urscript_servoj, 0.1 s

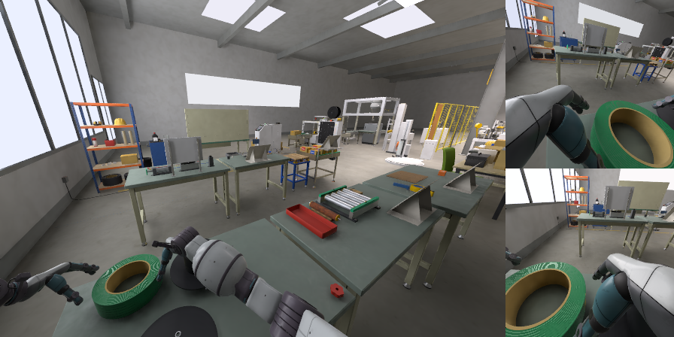R joints 56 8 -44 73 27 -58 54, 845 127 93, 3 48 -88, 100 -6 0, 85, tips 21 -14 152, 22 128 153, 9 54 93. L joints 52 42 -29 60 88 -52 2, 847 404 96, 4 -64 -77, -100 -6 0, 119, tips 21 14 152, 30 -130 154, 6 -130 154. Torso joints 554. Base. Camera 135 -34 739, 89 -35 -30, -36 -93 0
servoj([0.9697, 0.1396, -0.7730, 1.2811, 0.4640, -1.0167, 0.9490]) # right
rq_move(74) # right
set_thumb([0.021, -0.014, 0.152]) # right
set_index([0.022, 0.128, 0.153]) # right
set_middle([0.009, 0.054, 0.093]) # right
servoj([0.8997, 0.7388, -0.5142, 1.0528, 1.5431, -0.9031, 0.0432]) # left
rq_move(0) # left
set_thumb([0.021, 0.014, 0.152]) # left
set_index([0.030, -0.130, 0.154]) # left
set_middle([0.006, -0.130, 0.154]) # left
set_torso([0.554])
set_base([0.000, 0.000, 0.0000])

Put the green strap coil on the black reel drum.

servoj([0.9680, 0.1225, -0.7815, 1.2228, 0.4854, -0.9634, 0.9015]) # right
set_index([0.022, 0.129, 0.153]) # right
servoj([0.8856, 0.7127, -0.5099, 1.0214, 1.5434, -0.8827, 0.0073]) # left
set_thumb([0.021, 0.013, 0.152]) # left
set_base([0.000, 0.000, 0.0002])
